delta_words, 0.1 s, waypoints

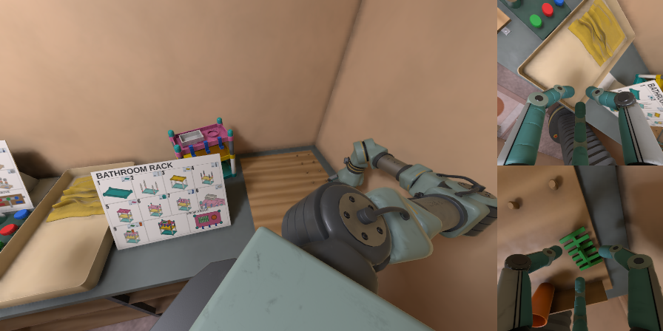R 407 619 476, 0 100 0, 75 0 -66, 64, tips 0 -40 146, 35 20 146, -35 20 146. L -674 361 166, -3 89 46, 8 -46 88, 21, tips 0 19 146, 16 -9 147, -16 -9 147. Base. Head -56 43. Camera 673, 0 69 73, 100 0 0

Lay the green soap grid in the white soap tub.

R down 9 close 16t500506500i495497500m505497500 L away 1 open 1t500500500i500500500m500500500 B500500500
